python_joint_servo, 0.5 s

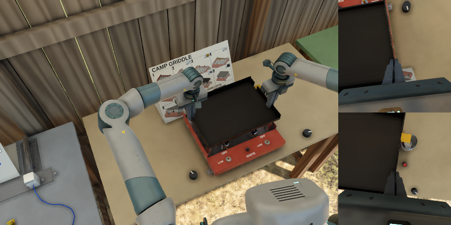R joints 103 34 -107 84 -78 81 28, 694 -232 153, 0 0 -100, 34 -94 0, 3. L joints 103 28 -105 91 -79 80 -99, 659 135 152, 1 0 -100, -34 94 0, 3. Torso joints 729. Base. Camera -78 222 1239, 58 1 -82, -6 -100 -5
right.servo_j([1.805, 0.598, -1.876, 1.468, -1.367, 1.419, 0.480])
right.gripper.move(0.003)
left.servo_j([1.796, 0.482, -1.837, 1.583, -1.384, 1.403, -1.735])
left.gripper.move(0.003)
torso.move(0.729)
base.move(0.000, 0.000, 0.000)

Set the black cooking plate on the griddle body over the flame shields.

right.servo_j([1.793, 0.603, -1.879, 1.477, -1.381, 1.402, 0.479])
right.gripper.move(0.000)
left.servo_j([1.787, 0.481, -1.848, 1.590, -1.397, 1.389, -1.722])
left.gripper.move(0.000)
torso.move(0.730)
